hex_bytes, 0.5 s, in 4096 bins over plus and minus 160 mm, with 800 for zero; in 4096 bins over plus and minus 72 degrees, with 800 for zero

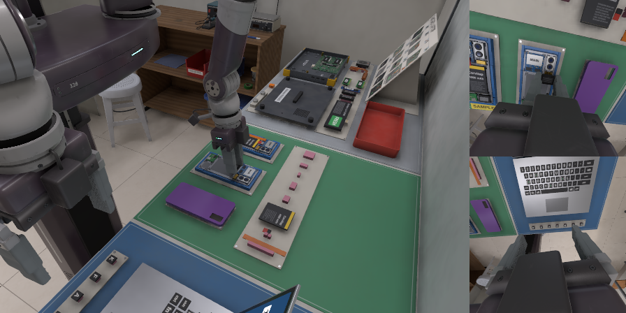R -186 296 214, 0 100 0, -37 0 -93, 94. L 12 505 586, 15 98 -9, -46 -1 -89, 26. Base. Camera 1362, 2 63 78, 100 -2 0

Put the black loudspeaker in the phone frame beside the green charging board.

8008008008008008000003EC7EB7FF811708802C02800800800
